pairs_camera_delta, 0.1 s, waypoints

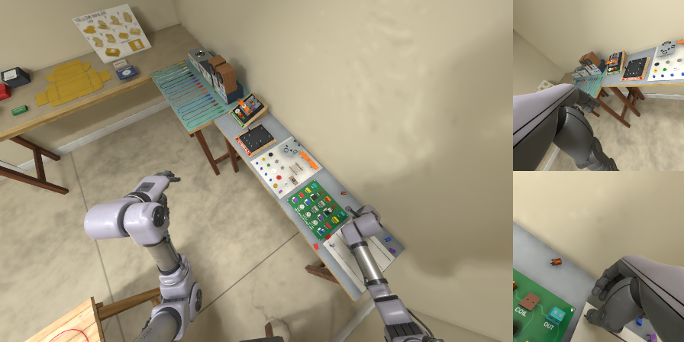R 490 215 832, 1 42 91, 82 -52 23, 22, tips 15 28 124, 22 65 126, 5 65 126, -11 40 66, -27 38 59. L -290 81 579, -7 38 92, -5 92 -38, 96, tips 15 12 123, 26 -105 124, 5 -106 125, -16 -106 122, -40 -102 103. Base. Head -6 64. Camera 930, 0 -43 -90

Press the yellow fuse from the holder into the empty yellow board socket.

R: position x=+18 y=+9 z=-1 rotation rx=+3.0 ry=+0.5 rz=+0.4 grip=+1 thumb thumb_x=+0 thumb_y=-1 thumb_z=+0 index index_x=+0 index_y=+1 index_z=+0 middle middle_x=+0 middle_y=+0 middle_z=+0 ring ring_x=+0 ring_y=+0 ring_z=+0 little little_x=+0 little_y=+0 little_z=+0 | L: position x=+0 y=+0 z=+0 rotation rx=+0.0 ry=-0.1 rz=+0.0 thumb thumb_x=+0 thumb_y=+0 thumb_z=+0 little little_x=+0 little_y=+0 little_z=+0 | base forward=+0 left=+0 turn_left=+0.1 | head pan=+0.5 tilt=+0.0
